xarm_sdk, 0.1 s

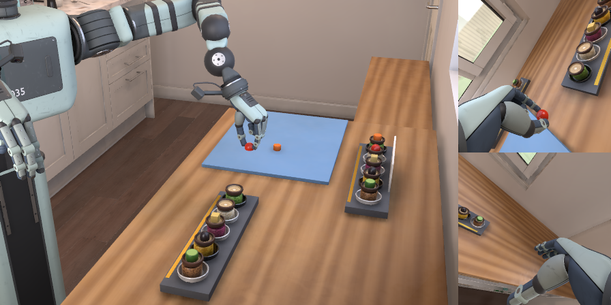R 511 -234 285, 0 0 -100, 100 0 0, 81, tips 13 -10 103, 18 89 104, 3 90 105, -11 90 102. L 477 328 103, 0 0 -100, -100 -9 0, 9, tips 13 -24 105, 13 -53 106, 5 -37 58, -8 -34 52. Base. Camera 1221 -558 639, -61 66 -43, 74 67 0
right.set_servo_cartesian([510.7, -234.2, 284.7, -179.9, 0.1, 90.0])
right.set_gripper_position(850)
right.move_thumb(12.5, -10.3, 103.3)
right.move_index(17.8, 89.0, 104.3)
right.move_middle(3.3, 89.6, 105.3)
right.move_ring(-10.6, 89.9, 102.2)
left.set_servo_cartesian([476.7, 327.8, 103.4, 180.0, -0.1, -84.7])
left.set_gripper_position(91)
left.move_thumb(12.9, -23.6, 104.6)
left.move_index(12.7, -52.8, 105.6)
left.move_middle(5.4, -36.7, 57.8)
left.move_ring(-8.4, -33.9, 51.6)
base.move(0.0, 0.0, 0.0)

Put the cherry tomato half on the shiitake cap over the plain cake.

right.set_servo_cartesian([510.7, -234.3, 284.7, -179.9, 0.0, 90.0])
left.set_servo_cartesian([500.8, 279.0, 103.6, 180.0, -0.2, -87.4])
left.set_gripper_position(0)
left.move_thumb(13.2, -28.4, 103.6)
left.move_index(13.8, -47.9, 104.5)
left.move_middle(5.3, -36.7, 57.7)
left.move_ring(-8.4, -33.9, 51.5)
base.move(-0.1, 0.0, 0.0)
